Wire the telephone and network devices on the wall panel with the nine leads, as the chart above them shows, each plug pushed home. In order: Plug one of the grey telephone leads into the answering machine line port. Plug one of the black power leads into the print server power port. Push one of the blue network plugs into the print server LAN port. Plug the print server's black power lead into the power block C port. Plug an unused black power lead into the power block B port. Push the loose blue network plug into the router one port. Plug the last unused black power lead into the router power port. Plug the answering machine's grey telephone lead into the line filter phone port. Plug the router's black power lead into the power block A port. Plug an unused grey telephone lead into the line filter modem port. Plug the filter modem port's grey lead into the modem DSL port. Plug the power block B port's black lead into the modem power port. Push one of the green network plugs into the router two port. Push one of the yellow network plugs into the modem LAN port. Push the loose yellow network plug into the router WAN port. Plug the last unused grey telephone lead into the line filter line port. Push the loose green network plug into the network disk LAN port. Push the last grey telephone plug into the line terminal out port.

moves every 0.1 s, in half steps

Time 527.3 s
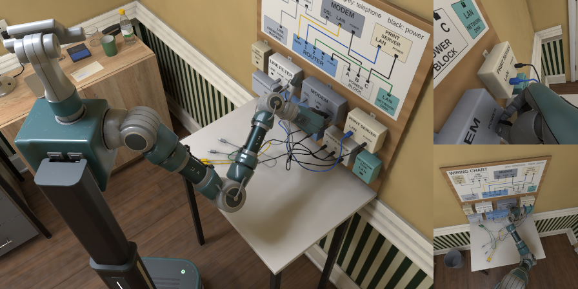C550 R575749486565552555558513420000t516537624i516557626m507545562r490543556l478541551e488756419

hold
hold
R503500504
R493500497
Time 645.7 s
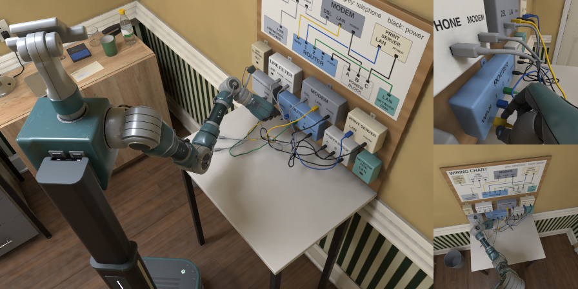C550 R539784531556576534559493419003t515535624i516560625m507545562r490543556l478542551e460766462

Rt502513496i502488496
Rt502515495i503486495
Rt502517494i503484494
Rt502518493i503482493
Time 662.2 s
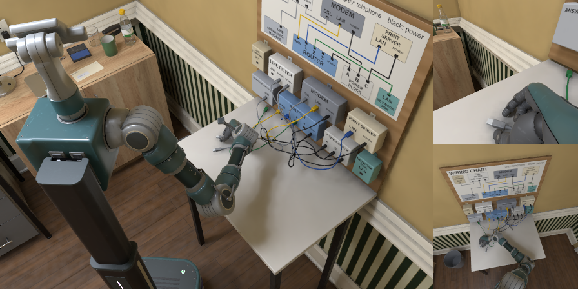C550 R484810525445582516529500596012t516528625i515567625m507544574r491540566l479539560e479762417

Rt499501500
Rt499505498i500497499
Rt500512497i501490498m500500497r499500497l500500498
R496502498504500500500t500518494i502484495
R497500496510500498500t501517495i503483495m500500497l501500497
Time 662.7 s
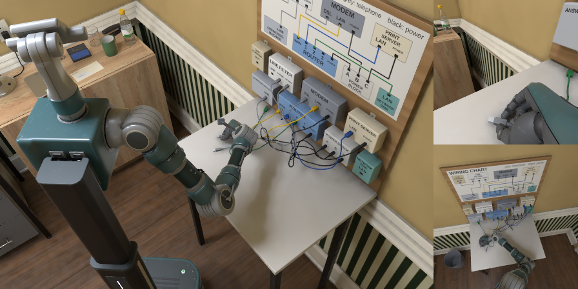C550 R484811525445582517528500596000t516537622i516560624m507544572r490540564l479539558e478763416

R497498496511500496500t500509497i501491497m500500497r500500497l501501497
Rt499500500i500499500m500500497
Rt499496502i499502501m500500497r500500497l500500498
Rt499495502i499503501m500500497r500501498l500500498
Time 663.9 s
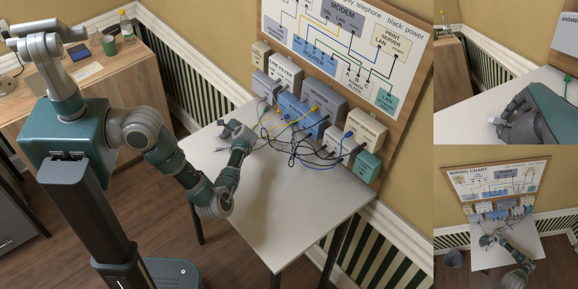C550 R484809525446582520528495596001t516537623i516560624m507545563r490542557l478541551e477763415

R498448499500502500500
R496434498500504500500
R497426496500512500500
R495426496500526500500
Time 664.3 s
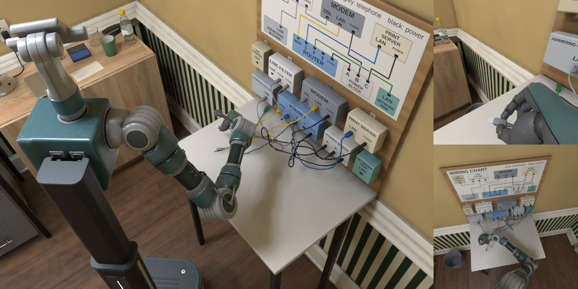C550 R484794525448582524535495594001t516537623i516559624m507545563r490543556l478542551e480760412

R495432496497536501500
R495438496497538501500t501509498i501492498e463518489
R497444496500538500500t502511497i502490497
R496448498500538500500t502513496i502488496
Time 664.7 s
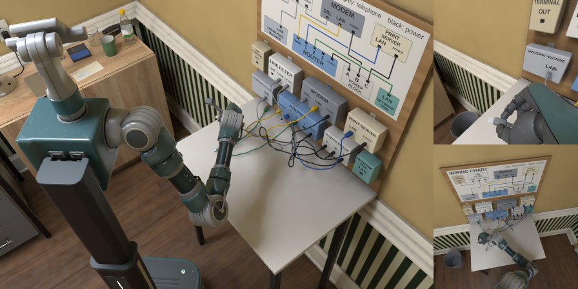C550 R484782525456582537559496581000t516538623i516560625m507545563r490543556l478542551e473764409

R497450496500540500500t502514495i502485495
R499452497500540500500t502516494i503483494
R499456497498538499500t502517493i503482493
R498458499497538501500t502518493i503481493r499501499
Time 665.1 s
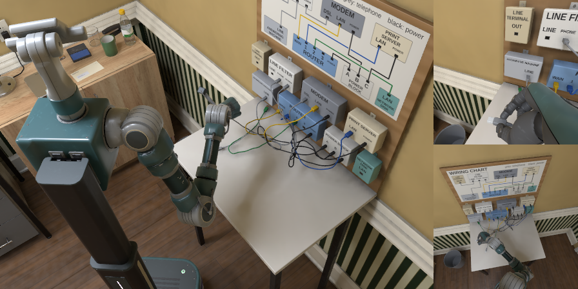C550 R485772525468582547579496561000t516538623i516559625m507545563r490543556l478542551e463769413

R500460500497538501500
R502460501500538500500
R504460502500538500500
R504460502497538501500e486508553
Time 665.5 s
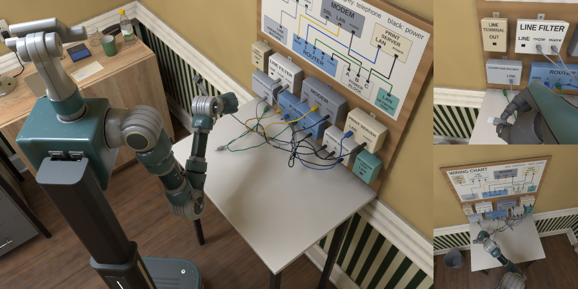C550 R487765525480582553592497540000t516538623i516559625m507545563r489543556l478542551e455773423

R507462503497538501500e509500551
R511464505498538499500e511500552
R514466504500538500500t503515494i503485494e500500560
R514466504500538500500t503517493i503483493
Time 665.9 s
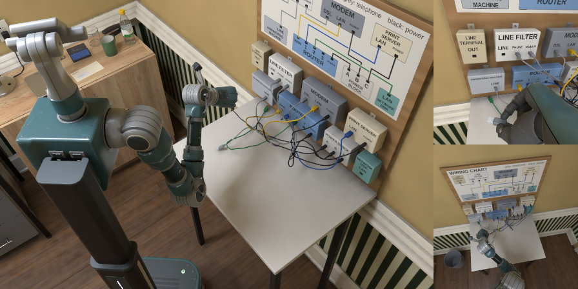C550 R490756526497582557600497509000t516538623i516559625m507545563r489543556l478542551e455773434

R515468505499538502500t503518493i503481492
R519470507497538501500
R523474508497540501500
R527476508500540500500
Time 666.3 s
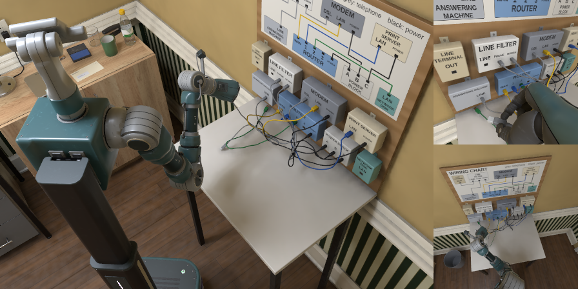C550 R496751528512583555598498481000t516538623i516559625m507545563r489543556l478542551e454772448

R527478508500538500500t502516494i503484494
R529480509500538500500t502514495i502486495e508480557
R532482511499538502500t501507498i501492497
R536482513499540502500i501493498e497476563
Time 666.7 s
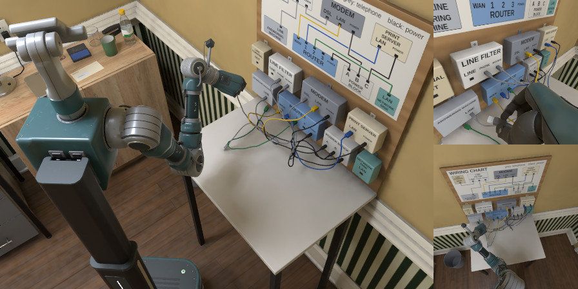C550 R504747531526583549589499455000t516537624i516559625m507545563r489543556l478542551e454768461

R536482513500540500500e494472564
R537484515500538500500i501491497
R543488516500538500500t502507498i501492497
R549492519500538500500
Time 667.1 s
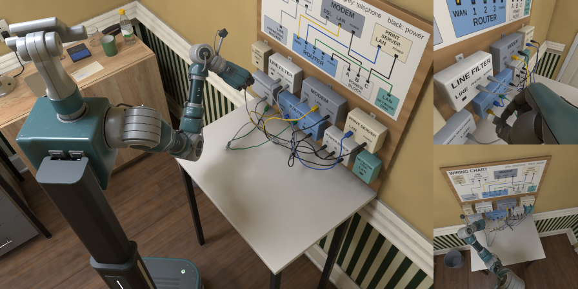C550 R513744534538583540573499432000t516537624i516559625m507545563r489543556l478542551e454762473

R547500522499536502500
R541510526502532501500i501493498
R536516526500524500500
R534514522500512500500
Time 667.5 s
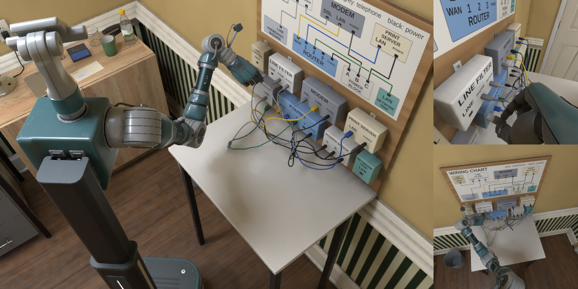C550 R521747539545584532559500419000t517537624i516560625m507545563r489543556l478542551e456755482

R529508518t501509497i502491497
R520504514t500507498i501492498
R512500508
Rt501508498
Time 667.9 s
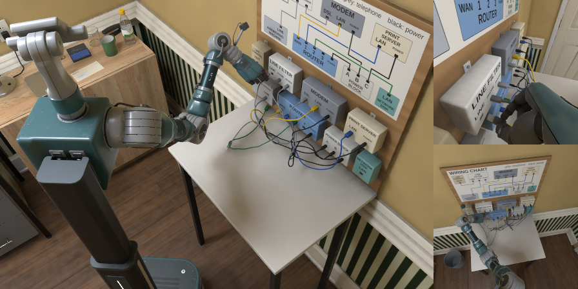C550 R527748542545584531558500418000t516537624i516560625m507545563r489543556l478542551e458752485

hold
R496498498
hold
R498498499497500505500
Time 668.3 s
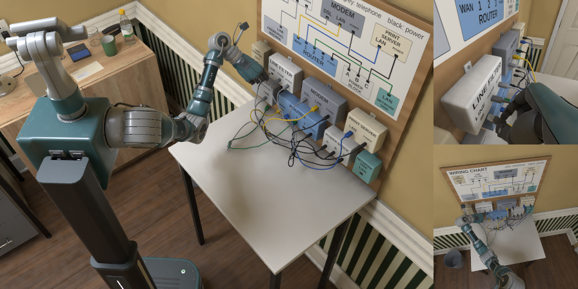C550 R527748543545584531558500418000t516537624i516560625m507545563r489543556l478542551e458752485

R502496501491500514500
R504494502486500520500
R503494504484500524500e507460537
R503496504484500525500
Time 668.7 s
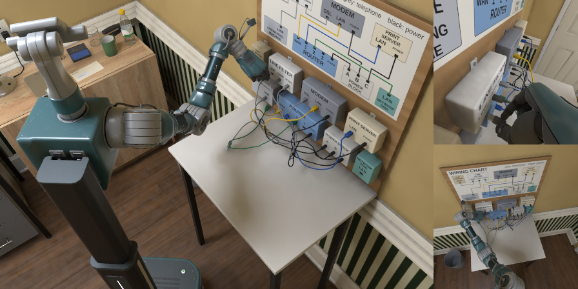C550 R528748543532592523557500418000t516537624i516560625m507545563r489543556l478542551e460746490

R501496503484498525500e505456536
R504496502487498518500
R505498504
R505498503
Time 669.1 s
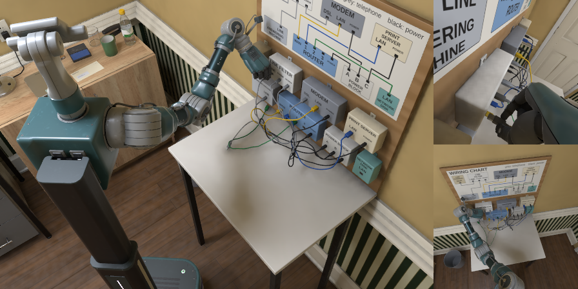C550 R529748544521596515558500419000t516537624i516560625m507545563r489543556l478542551e461739495

hold
hold
hold
R495502497506502492500
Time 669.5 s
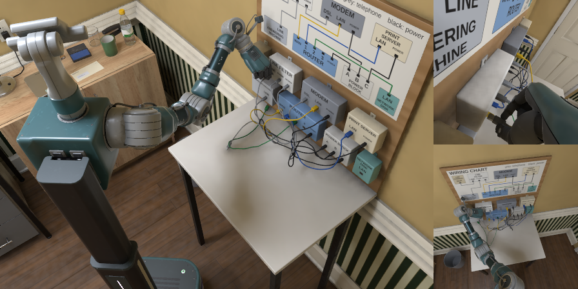C550 R529748544522596516558500419000t516537624i516560625m507545563r489543556l478542551e462739495

R493506497512502484500
R492508494515502478500
R492506494514502480500
R495504496509500486500
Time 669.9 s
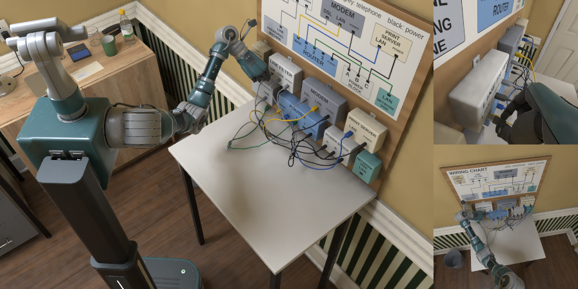C550 R528749544535590525557501418000t516537624i516560625m507545563r489543556l478542551e458746491

hold
hold
hold
hold
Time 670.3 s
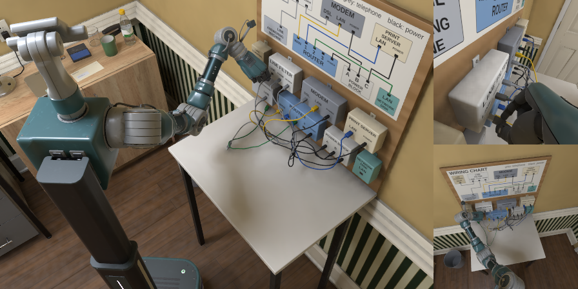C550 R528750544536590525557500418000t516537624i516560625m507545563r489543556l478542551e458747491

hold
hold
hold
hold
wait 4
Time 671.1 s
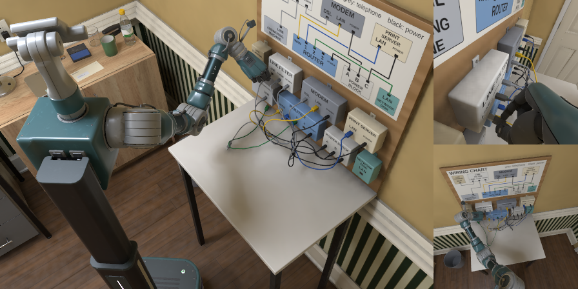C550 R528750544536590525557500418000t516537624i516560625m507545563r489543556l478542551e458747491

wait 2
R498496499
R500496500
R502496501
R502496501
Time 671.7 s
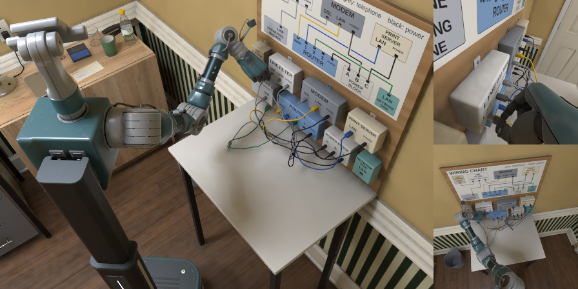C550 R529749544536590525557500418000t516537624i516560625m507545563r489543556l478542551e458746491

R502498501
R503498499
hold
Rt501508497i502490497
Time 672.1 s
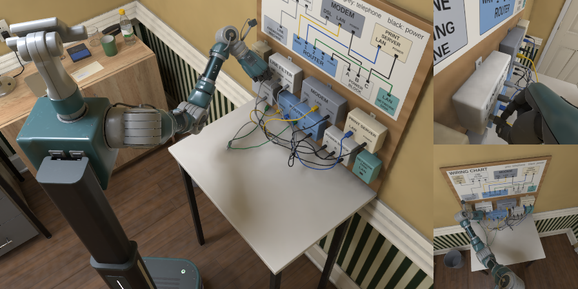C550 R530749545536590525557500418000t516537624i516560625m507545563r489543556l478542551e458746491

Rt501510496i502488496
Rt501513495i502486495
Rt502516494i503483493
R500496500498500504500t502517493i503481492
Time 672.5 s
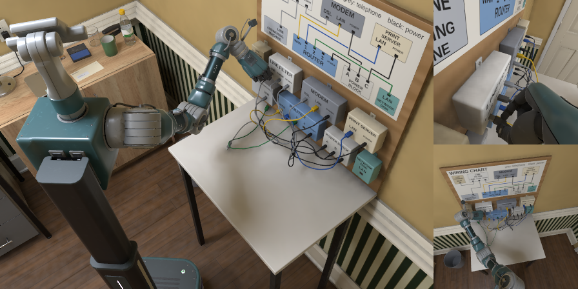C550 R530749545536590525557500418000t515538624i516559625m507545563r489543556l478542551e458746491

R502494501496500509500t503518493
R501492503493500510500
R502492501494500508500
R502494501
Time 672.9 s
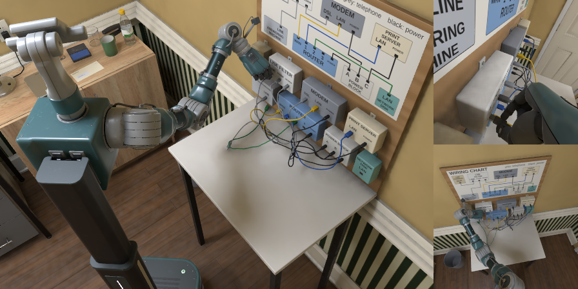C550 R530748545530593521557500418000t516538624i516559625m507545563r489543556l478542551e460742494

R500496500499500502500
hold
hold
R502498501
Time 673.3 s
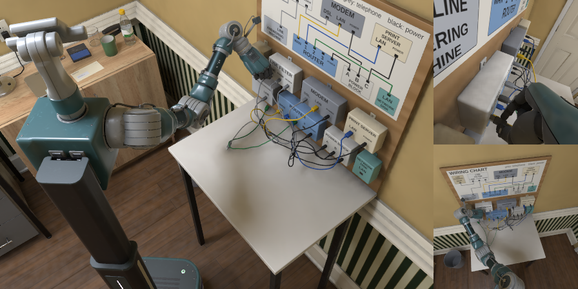C550 R530748545529593521557500418000t515538624i516559625m507545563r489543556l478542551e460741494

R503498504
hold
hold
R503498504
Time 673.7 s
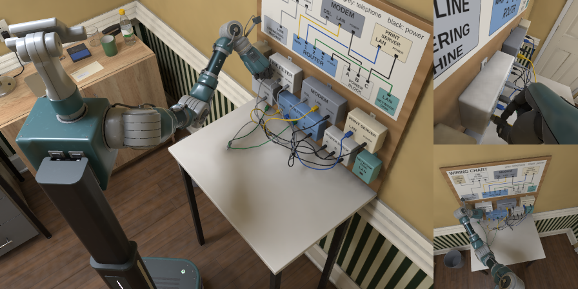C550 R530748545529593520557500418000t515538623i516559625m507545563r489543556l478542551e460741494

R505498504
R505498504
hold
Rt505518493
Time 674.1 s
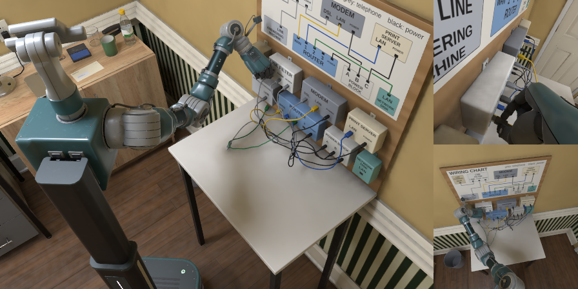C550 R531748546529593520557500418000t514538623i516559625m507545563r489543556l478542551e461740495

hold
hold
hold
hold
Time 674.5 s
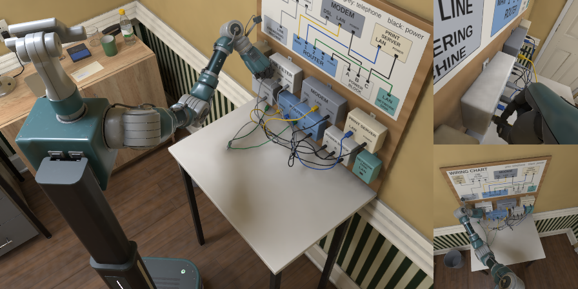C550 R531748546529593520557500418000t515538623i516559625m507545563r489543556l478542551e461740495

hold
hold
hold
hold
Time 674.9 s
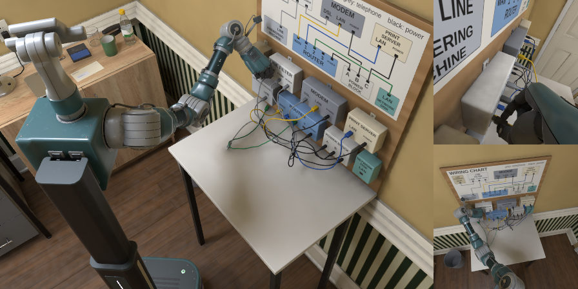C550 R531748546529593520557500418000t515538623i516559625m507545563r489543556l478542551e461740495

R503500504
R502500505
Rt506518493
hold
R503500504
hold
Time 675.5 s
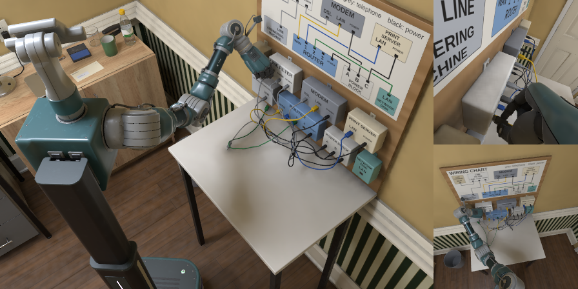C550 R531748546529593520557500418000t515538623i516560625m507545563r489543556l478542551e461740495

hold
R500498500
R496496498t505513495i503486495
R495496497t502505499i501495499
Rt499500500i500501500
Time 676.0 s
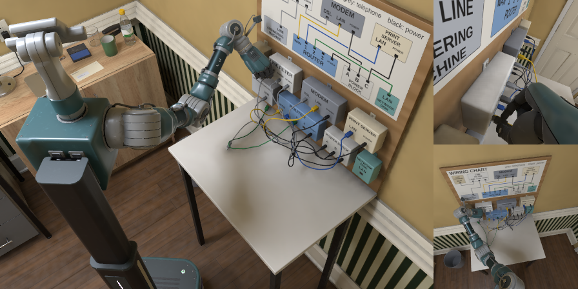C550 R531748546529593521557500418000t516538624i516560625m507545563r489543556l478542551e461740495

Rt499499500
Rt500498500i500501500
Rt500497500i499502500
Rt500494500i499504500m500500502r500499501l500499501
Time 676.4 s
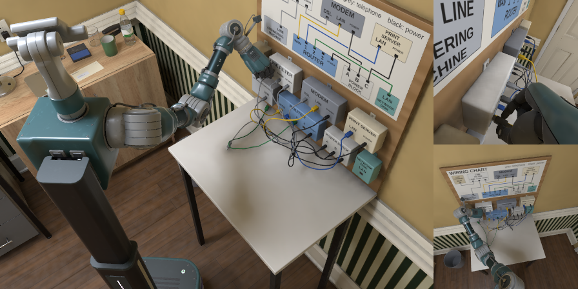C550 R531748546530593521557500418003t515536624i515563626m507545563r489543556l478542551e461741495

Rt500493500i500505499r500499502l500500503
Ri500503500m500499507r500499505l500499504
Ri500501500m500499504r501497505l501498506
Rt500498501i500499501m499499507r500498506l501498503
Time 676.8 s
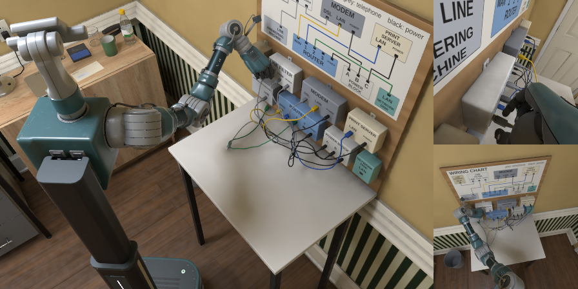C550 R531748546530593521557500418011t515529624i515567625m507544568r490542560l478541555e460741495

R497500496506500492500m499500505l501499502
R496502494511500485500i500499500m499500505r500501503l500500502
R494502493513500482500m500500502r500500502
R494502493514500480500m500500502r500500502
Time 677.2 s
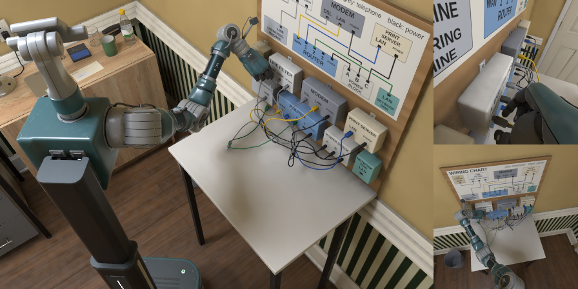C550 R531748546537589527557501418012t515528625i515566626m506543573r490541565l478540558e459745492

R494504495512500479500l501500501
R494504495512500479500
R494502495514500480500l501499501
R494504495513500482500
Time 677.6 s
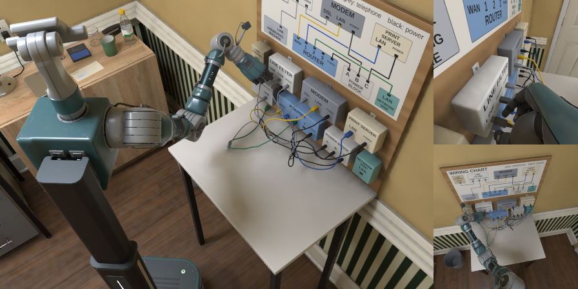C550 R530749545549580535557500418012t515528625i515566626m506543574r490540566l479540559e456752486

R495504496513500482500
R495504496514500480500
R494504493514500480500
R494504495513500482500
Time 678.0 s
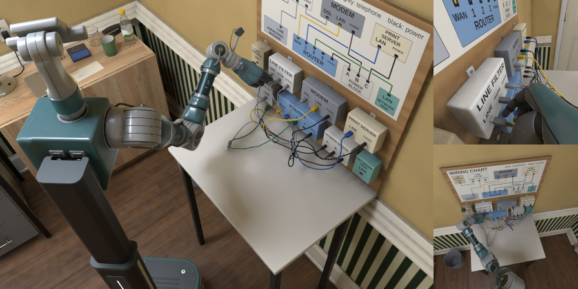C550 R530749545558570541558500418012t515528625i515566626m506543574r490540566l479539560e453757481

R495500496508500488500
hold
R499498497
hold
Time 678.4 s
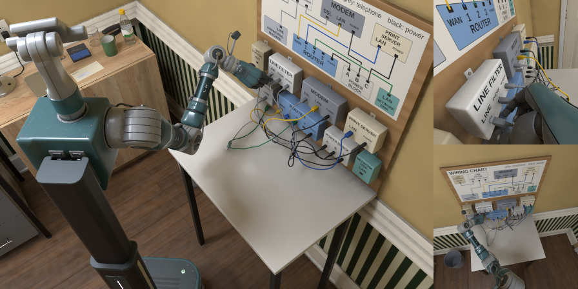C550 R530750545563564544558500418012t515528625i515566626m506543574r490540566l479539560e453759479

hold
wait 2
R497496496t500504500i500497500
Rt500506500i500495500
Rt500506500i500495500
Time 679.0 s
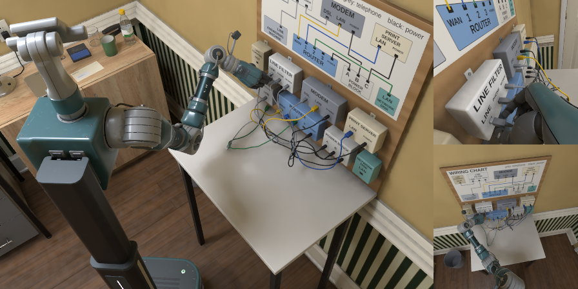C550 R530749545563564544558500418006t515532625i515563626m506543574r490540566l479539560e453759479

R498498499t500506500i500494500
Rt500506500i500494500
Rt500506500i501494500
Rt501505498i501494498
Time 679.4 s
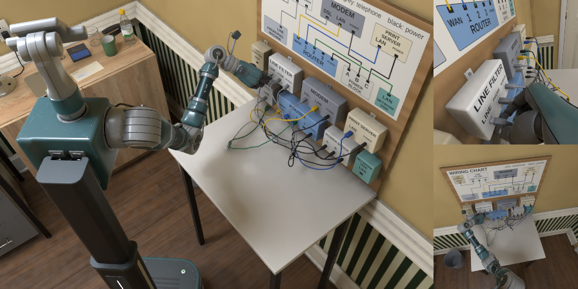C550 R530749545563564544558500418001t514536625i515560626m506543574r490540566l479539560e453758479

Rt502514494i503485494m500500498r500500498l500501498
Rt503523490i504477490m500500497r500500497l501500497
Rt503526489i505475488
Ri504475488m500500497r500500497l501500497
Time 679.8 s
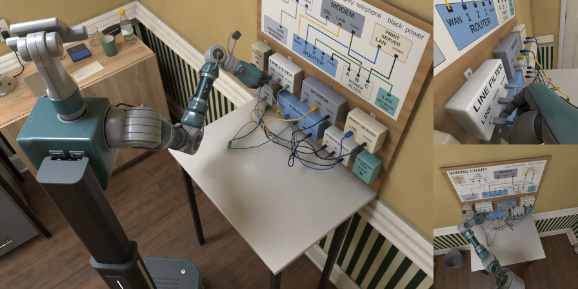C550 R530750545563564544558500418000t515538624i516558626m506543572r490540563l479539557e453759479

Rt503524490m500500497r500500497
Rm500500497l500500498
R498496499m500500497r500500497l500500498
R500494500
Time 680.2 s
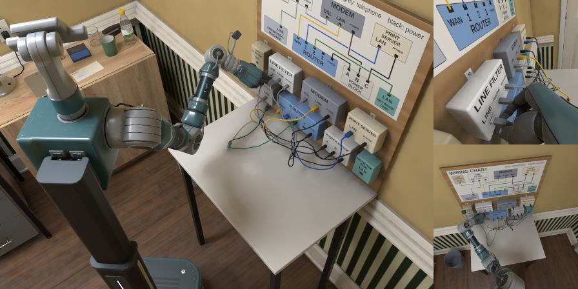C550 R530749545563564544558500418000t514537624i516558625m506544568r490540560l479539554e453758479

Rm500500497r500501497l500501498
hold
Rm500500497r500501498l500501498
hold
Rt505528487i506472486m500501497r500501499l500501499
R499496502t506531485i507469484l500501499
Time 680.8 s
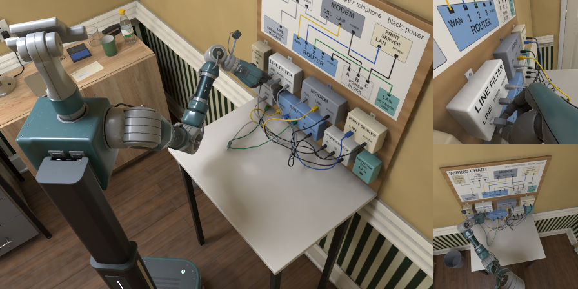C550 R530749545562565544558500418000t514538624i516558625m506544564r490541557l478541552e453758479

R500496504t506532484r499501499
R503496508i507468483r499501499
R505496509
hold
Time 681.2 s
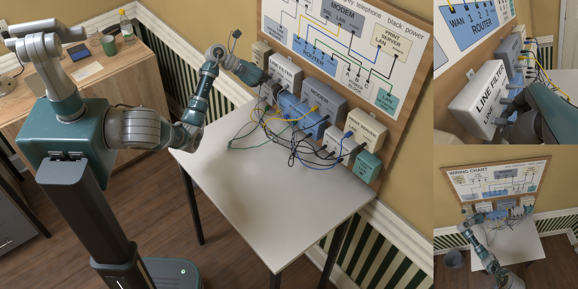C550 R531749546563565544557500418000t513539624i516559626m506545563r490542556l478542551e453757480

hold
hold
R504498511
R505498513
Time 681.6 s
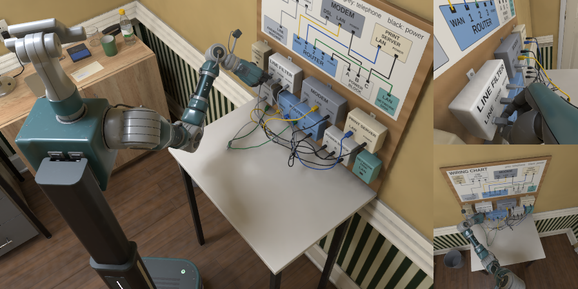C550 R531749546563565543557500418000t513539623i516559626m506545563r490542556l478542551e453757480

R505498513t508530486r500501500
hold
hold
R507498514
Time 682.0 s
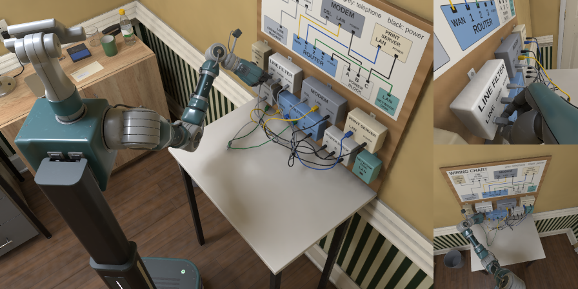C550 R531749546563565543557500418000t513539623i516560626m506545563r490543556l478542551e454757481

R508498517
Rt506530485
hold
hold
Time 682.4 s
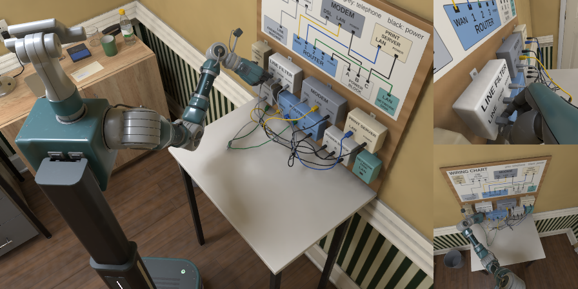C550 R532749547563565543557500418000t513540623i515560626m506545563r490543556l478542551e454756482

R496500503
R494500495
R492500494
R491498496
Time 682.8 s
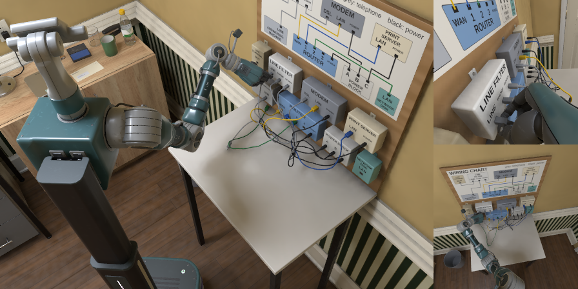C550 R531749547563564544557500418000t514539624i516560626m506545563r490543556l478542551e453757481

R491498496
hold
hold
Rt502516494i503482493
Rt499500500i500499500
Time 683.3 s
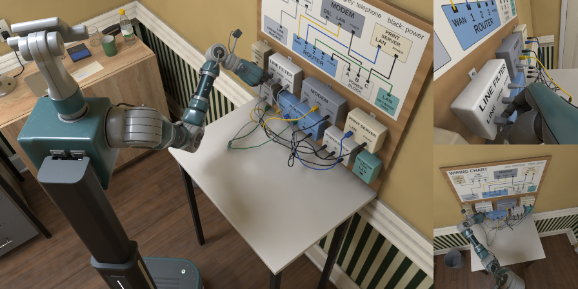C550 R531749547563564544557500418000t514539624i516560626m506545563r490543556l478542551e453758480

Rt500499500i500501500
Rt500499500i500501500
Rt500498499i500501499
Ri500501499
